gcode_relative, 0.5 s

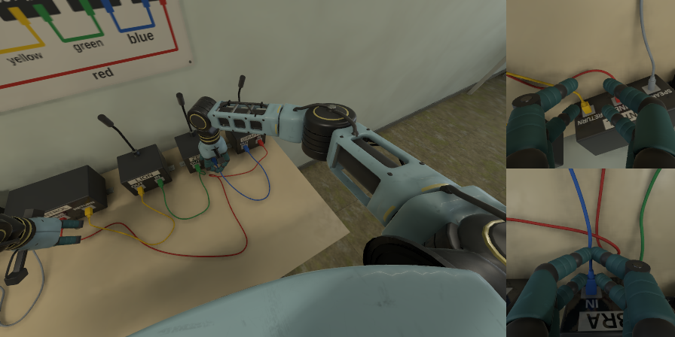R 527 -12 44, -3 1 -100, -20 98 2, 0, tips 18 -4 130, 19 6 131, -19 13 131, -19 -11 131. L 392 407 87, 30 15 -94, 12 97 20, 28, tips 19 22 131, 19 -22 131, -19 -22 131, -19 22 131. Base. Head -17 55. Camera 119 -20 581, 55 -17 -82, -29 -96 0

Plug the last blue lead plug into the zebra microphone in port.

T1 G91 G1 X0.0 Y-0.2 Z-0.1 A0.0 B0.0 C0.0 S28.9
T1 M100 (thumb) 0.8 -47.3 20.9
T1 M100 (index) 0.0 58.0 34.8
T1 M100 (middle) 0.0 50.7 32.3
T1 M100 (ring) 0.0 -51.7 33.1
T2 G91 G1 X0.2 Y-0.1 Z0.0 A0.0 B0.0 C0.0 S27.5
M100 (base) 0.4 0.1 0.0
